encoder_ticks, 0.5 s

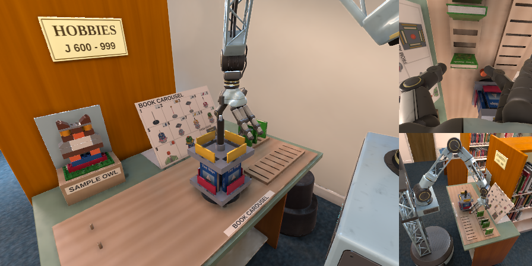R joints -8 38 -36 115 36 39 136, 608 -202 144, -1 1 -100, -99 12 1, 87, tips 0 -56 175, 30 125 157, 0 54 178, -30 122 159. Torso joints 550. Camera 182 450 499, 62 -66 -43, -74 -67 -5
1954,2480,1638,3359,2454,2490,3592,87,0,-56,175,30,125,157,0,54,178,-30,122,159,550

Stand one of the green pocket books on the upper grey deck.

1963,2488,1652,3362,2470,2473,3581,87,0,-56,175,30,124,158,0,54,178,-30,126,156,549
